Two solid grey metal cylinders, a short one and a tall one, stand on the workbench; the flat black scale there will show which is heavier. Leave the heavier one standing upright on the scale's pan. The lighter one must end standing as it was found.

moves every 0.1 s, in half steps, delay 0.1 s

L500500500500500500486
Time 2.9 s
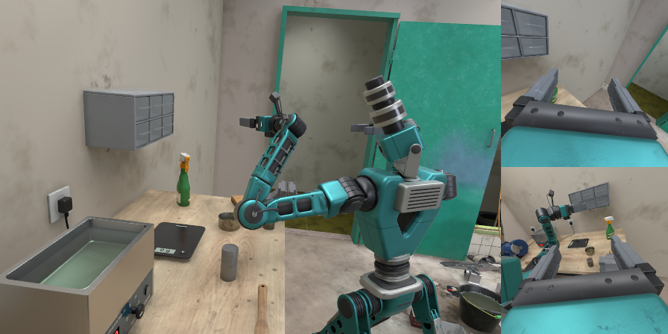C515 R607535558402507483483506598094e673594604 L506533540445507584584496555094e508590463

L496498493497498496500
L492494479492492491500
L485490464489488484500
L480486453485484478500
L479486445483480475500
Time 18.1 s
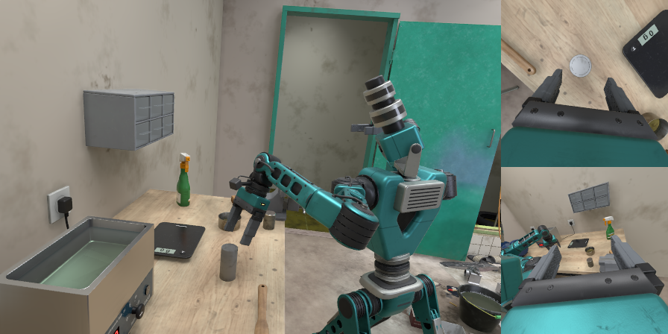C515 R607535558402507483483506598094e673594604 L500603457466592482453500588079e561570410

L497486554500536500500
L495494556500536498500
L495498556500538500500
L495500558500538500500
L497502558500536500500
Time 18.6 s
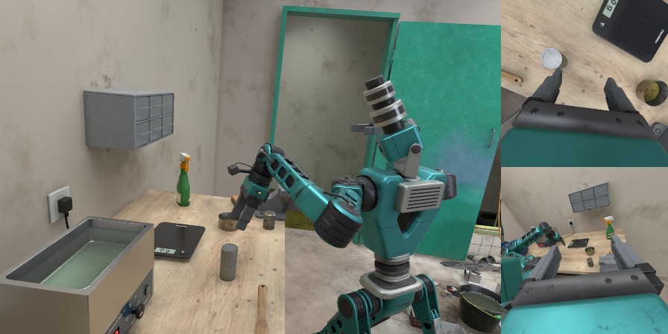C515 R607535558402507483483506598094e673594604 L499600471463593494484500599079e553570412

L501502557500536500500e466510513
L505500556502536500500e466512515
L509500555502536500500e469508517
L515500554500538500500
L521500553500538500500
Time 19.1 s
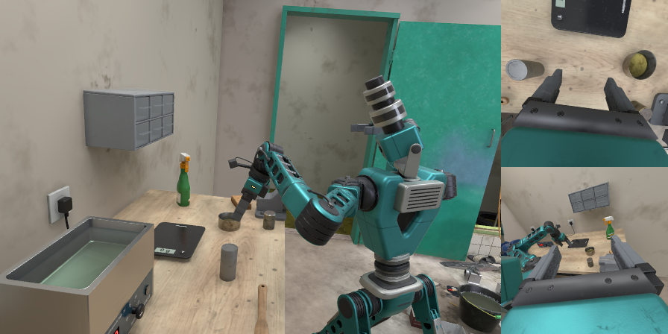C515 R607536558402507483483506598094e673594604 L500601488463593508523500597079e542572417

L525500552500536500500
L527502552500536500500
L530502549502538500500
L534500546502538500500
L535500544500536500500
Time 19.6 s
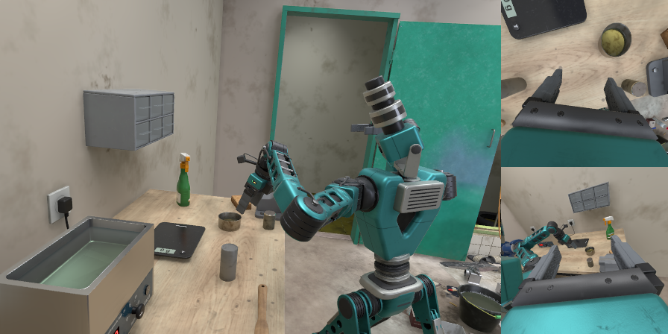C515 R607535558402507483483506598094e673594604 L507601501468593520554500584079e536573421

L537500543500536500500
L541500541500536500500e472510522
L541500539500536500500
L541502541500538498500
L539502541500538498500
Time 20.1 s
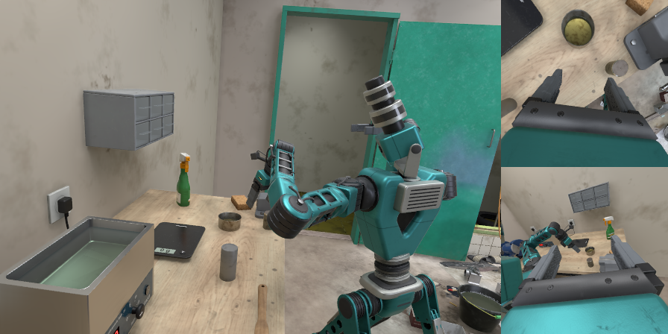C515 R607535558402507483483506598094e673594604 L518601513477593530580501560079e529574427

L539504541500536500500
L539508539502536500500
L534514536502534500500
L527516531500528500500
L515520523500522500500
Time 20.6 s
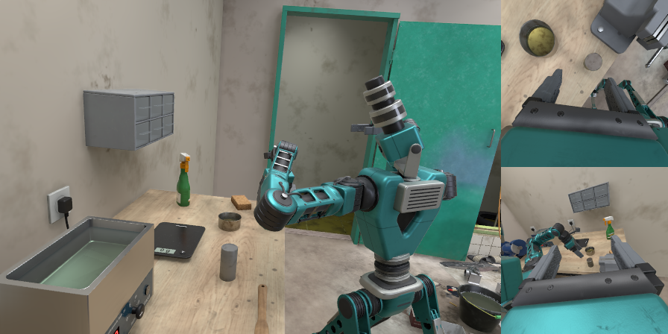C515 R607535558402507483483506598094e673594604 L529603525490593536596500526079e520574437

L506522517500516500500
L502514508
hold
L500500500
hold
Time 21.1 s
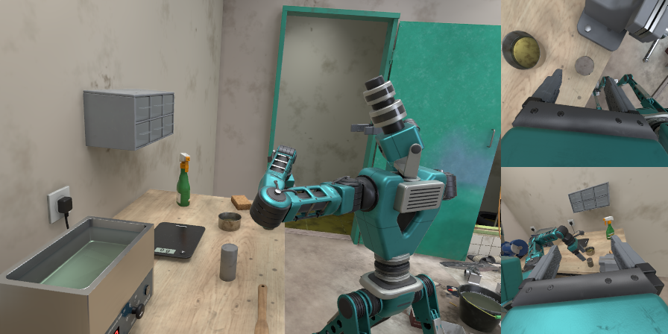C515 R607535558402507483483506598094e673594604 L531607528493593537599500517079e519574438

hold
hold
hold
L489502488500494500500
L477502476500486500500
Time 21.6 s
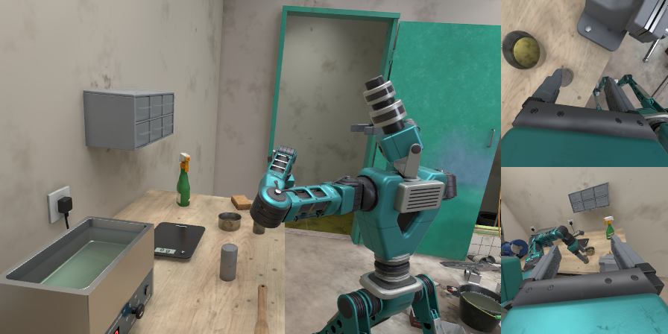C515 R607535558402507483483506598094e673594604 L530607528493593537598500518079e520574437

L471502467500482500500
L470504465500480500500e533502463
L474504471500482500500e527504472
L479502478500488500500
L489502488500494500500
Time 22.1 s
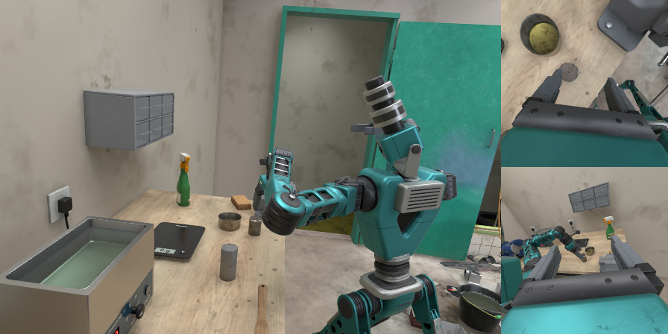C515 R607535558402507483483506598094e673594604 L523608520488593536594500533079e527574429

hold
hold
L483516489500492500500
L470534482500484500500
L470550494500478500500
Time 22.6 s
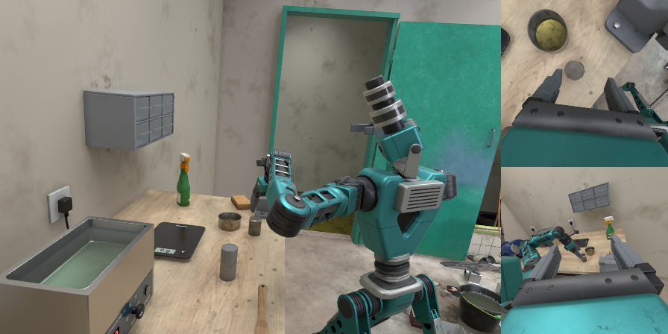C515 R607535558402507483483506598094e673594604 L520611517485593535592500539079e531573425

L476562511500476500500
L483560518500480500500
L487550517500486500486
L492536512
L495524507500498500500e490504512
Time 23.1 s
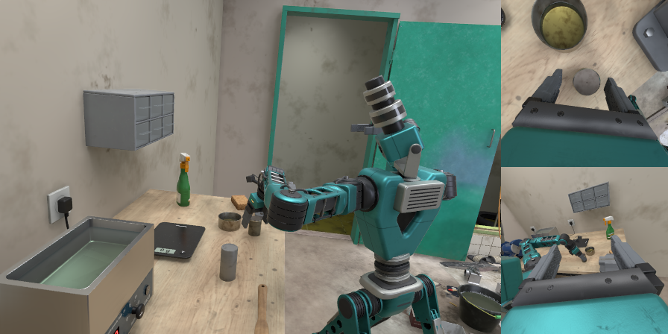C515 R607535558402507483483506598094e673594604 L514626520480593531584500555079e527571429

L496510503e495506507
Le500502500
L500500500
hold
hold
hold
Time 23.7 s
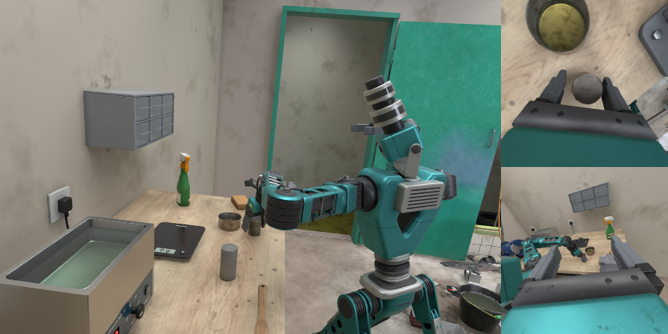C515 R607535558402507483483506598094e673594604 L514628520480593531584500555065e526572430

L500500500500500500460
L500500500500500500460
L500500500500500500460
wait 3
L500500500500500500460
L500500500500500500460
L500500500500500500490
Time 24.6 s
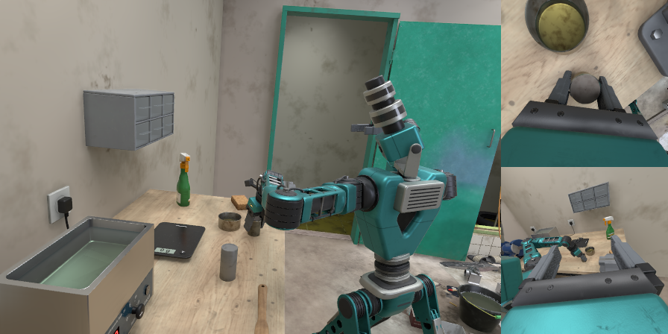C515 R607535558402507483483506598094e673594604 L514628520480593531584500555048e526572430

L500500500500500500490
L500488500500500500490
L498470500500498500500
L489444498500492502500
L476422491500484502500
L454426483500476500500e498506500
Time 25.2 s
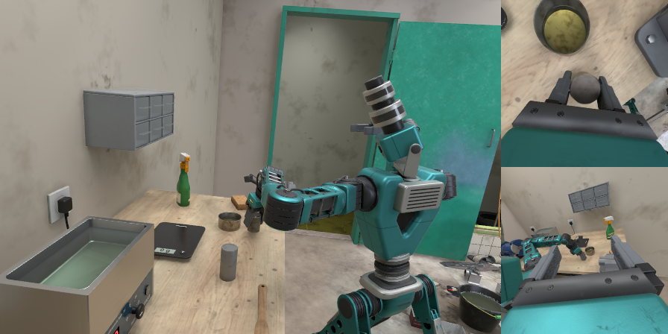C515 R607535558402507483483506598094e673594604 L513622520479593530582500557048e526572430

L425448474500468500500e498506500
L408472470502466502500e500504502
L401486465500464502500
L401494463500464502500
L401496465500464502500
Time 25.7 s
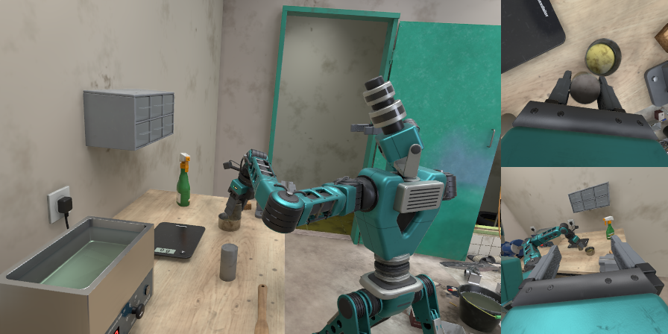C515 R607535558402507483483506598094e673594604 L492611513471593523562500578048e526573430

L401494465500464502500
L403494465500464500500
L403496465500466502500e477510525
L403498465500466502500
L412504467500468502500
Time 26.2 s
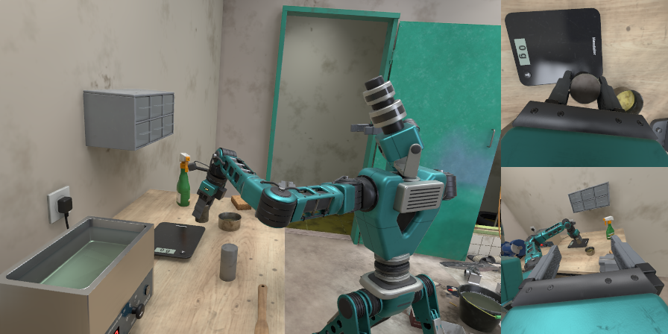C515 R607535558402507483483506598094e673594604 L462611502465593511529500596048e520573436

L427516472500472502500
L449524482500480502500
L474528491500490502500
L491522498
hold
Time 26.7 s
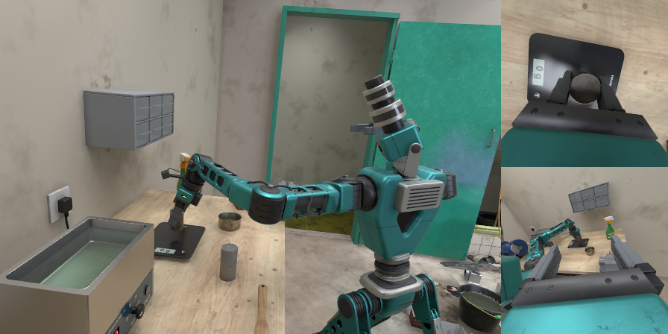C515 R607535558402507483483506598094e673594604 L447617497463593504510500599048e517573440

L502496500500500500500
hold
hold
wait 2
L502492502
hold
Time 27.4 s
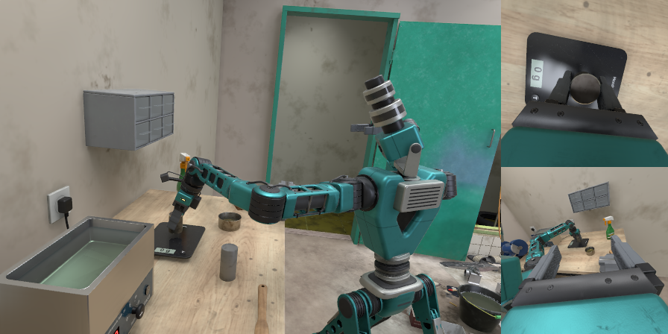C515 R607535558402507483483506598094e673594604 L447619497463593504510500599048e517573441

hold
hold
L502504502
L502514500
L504516499
L502510500
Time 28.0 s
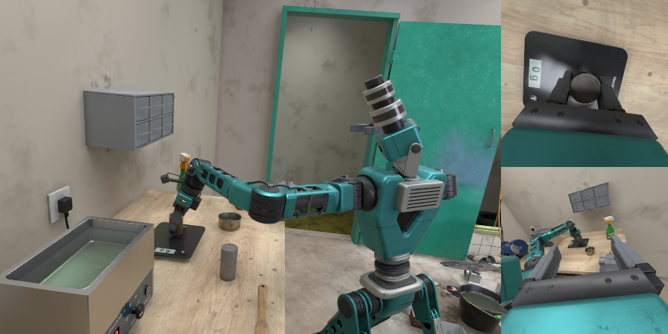C515 R607535558402507483483506598094e673594604 L447621497463593504510500599048e517573441

L502504500
L500504500500500500514
L502502500
hold
hold
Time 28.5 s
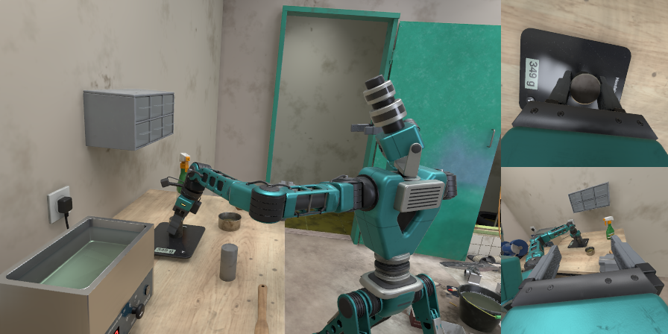C515 R607535558402507483483506598094e673594604 L447623497463593504510500599056e517573440

hold
hold
hold
hold
hold
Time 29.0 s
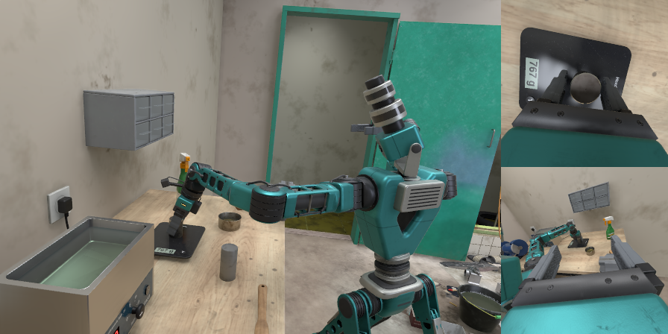C515 R607535558402507483483506598094e673594604 L447623497463593504510500599062e517573440

hold
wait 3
L498502498
hold
L500500500
hold
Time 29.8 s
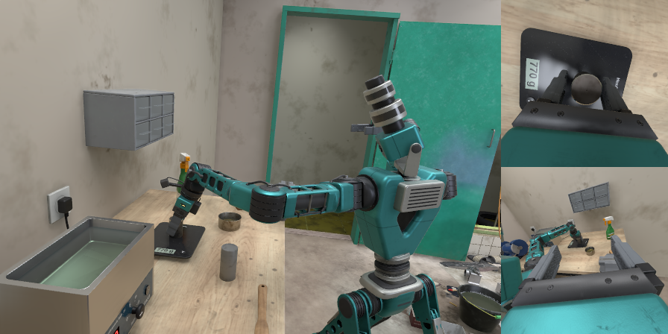C515 R607535558402507483483506598094e673594604 L447624496463593504510500599062e517573440

L502496500500500500518
L506484499
L514466499
L522444500
L526426499
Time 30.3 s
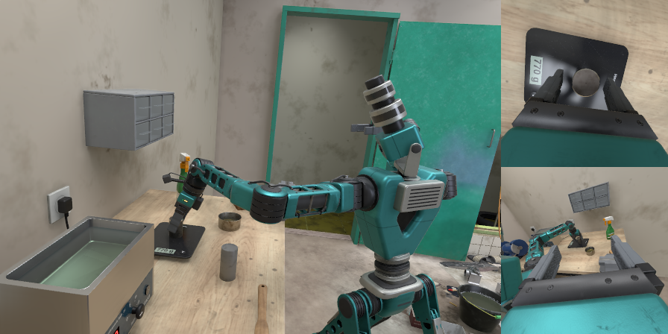C515 R607535558402507483483506598094e673594604 L449618496463593504510500599080e518573440

L528412496
L526410497e497506505
L522418498
L516430499
L510448500
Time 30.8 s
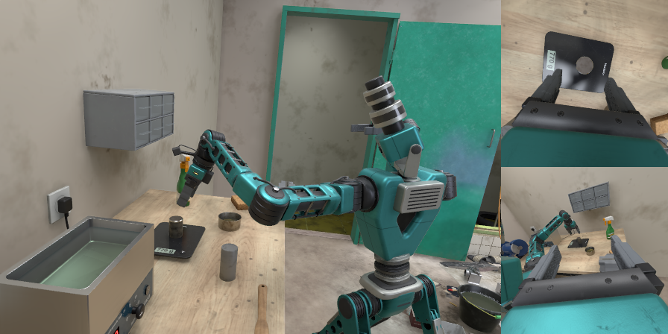C515 R607535558402507483483506598094e673594604 L456595496463593504510500599080e518573439

L504464499
L502482500
hold
hold
hold
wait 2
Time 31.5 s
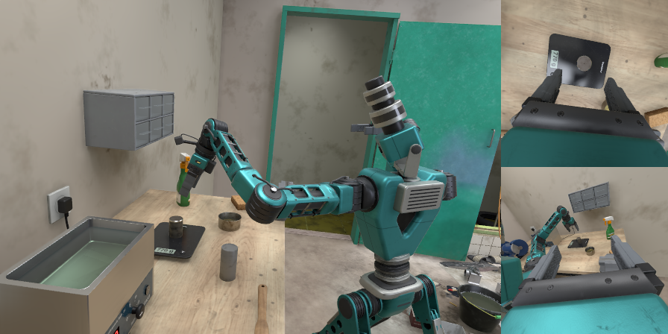C515 R607535558402507483483506598094e673594604 L457588495463593504510500599080e516573442

L500498500
hold
hold
hold
hold
hold
